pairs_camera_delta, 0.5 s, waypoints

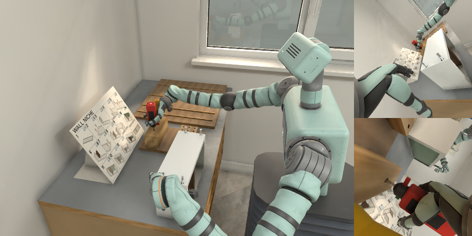R -147 8 1426, -90 43 -1, 25 50 -83, 60, tips 13 3 104, 20 75 106, 5 76 105. L -58 235 913, -8 70 71, 34 69 -64, 81, tips 12 10 103, 20 -89 104, 5 -90 106. Base. Camera 912, -2 -85 -52

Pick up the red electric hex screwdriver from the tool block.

R: position x=+0 y=+0 z=+0 rotation rx=+0.0 ry=-0.5 rz=-0.2 grip=-59 thumb thumb_x=+6 thumb_y=+53 thumb_z=-12 index index_x=-3 index_y=-40 index_z=-10 middle middle_x=-1 middle_y=-39 middle_z=-15 | L: position x=+1 y=-1 z=+0 thumb thumb_x=+0 thumb_y=+0 thumb_z=+0 index index_x=+0 index_y=+0 index_z=+0 middle middle_x=+0 middle_y=+1 middle_z=+0 | base forward=+0 left=+0 turn_left=+0.0
